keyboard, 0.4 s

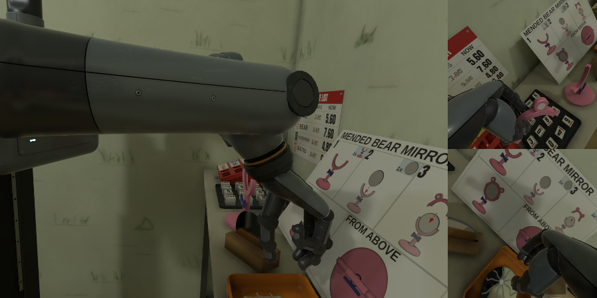R 107 211 355, -10 99 -6, 98 10 17, 30, tips 17 24 124, 26 71 125, 6 70 125, -13 40 66. L 70 73 854, -20 98 -7, -96 -18 21, 5, tips 17 -35 122, 24 -57 124, 6 -57 124, -14 -43 56. Base. Camera 309, 1 17 99, 100 -7 0

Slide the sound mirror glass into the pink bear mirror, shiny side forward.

R> a14 r39 w56 k5 q13 l6 x7 thumb 0 3 0 index -1 -3 0 middle 0 -3 0 L> x5
